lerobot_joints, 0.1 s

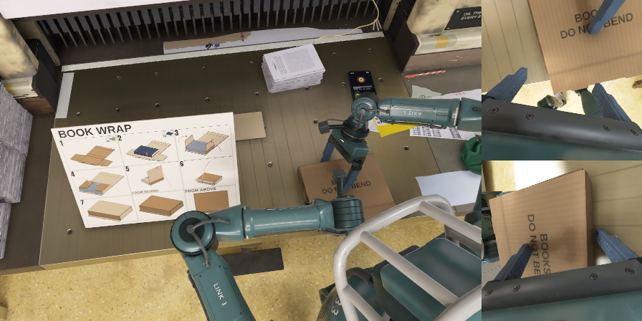R joints 100 54 -115 98 -53 70 -45, 413 -202 41, -28 45 -85, 91 -15 -38, 108. L joints 89 2 -87 117 -109 91 69, 310 -96 94, 29 -17 -94, -70 -71 -9, 110. Torso joints 374. Base. Camera 103 246 1038, 42 -21 -88, -48 -87 -2
{"right_j1.pos": 100.4, "right_j2.pos": 54.4, "right_j3.pos": -115.1, "right_j4.pos": 98.0, "right_j5.pos": -52.6, "right_j6.pos": 70.3, "right_j7.pos": -45.4, "right_grip.pos": 98, "left_j1.pos": 89.2, "left_j2.pos": 1.8, "left_j3.pos": -87.3, "left_j4.pos": 117.3, "left_j5.pos": -108.9, "left_j6.pos": 90.9, "left_j7.pos": 69.4, "left_grip.pos": 100, "t1.pos": 373.7, "forward.pos": 0.0, "left.pos": 0.0, "turn_left.pos": 0.0}

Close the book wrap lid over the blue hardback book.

{"right_j1.pos": 100.4, "right_j2.pos": 54.5, "right_j3.pos": -115.2, "right_j4.pos": 98.1, "right_j5.pos": -52.7, "right_j6.pos": 70.1, "right_j7.pos": -45.3, "right_grip.pos": 98, "left_j1.pos": 88.6, "left_j2.pos": 2.0, "left_j3.pos": -88.4, "left_j4.pos": 117.9, "left_j5.pos": -110.7, "left_j6.pos": 90.2, "left_j7.pos": 70.1, "left_grip.pos": 100, "t1.pos": 373.5, "forward.pos": 0.0, "left.pos": -0.1, "turn_left.pos": 0.0}
